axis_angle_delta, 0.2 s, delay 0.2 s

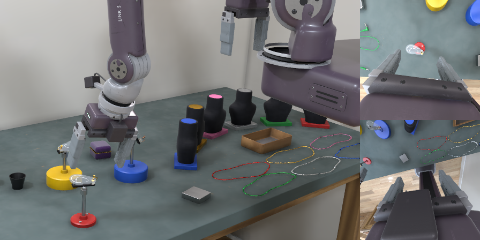R 349 30 347, 0 0 -100, 0 -100 0, 94. L 344 418 147, 31 9 -95, -12 -98 -14, 94. Camera -622 1009 624, 73 -60 -32, -62 -78 7

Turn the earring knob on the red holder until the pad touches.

right position: 0.0 0.0 0.0; rotation: 0.70 -0.71 -0.01 0.1
left position: 0.0 -0.1 -0.4; rotation: -0.89 0.46 0.03 0.4; gripper: 7.7
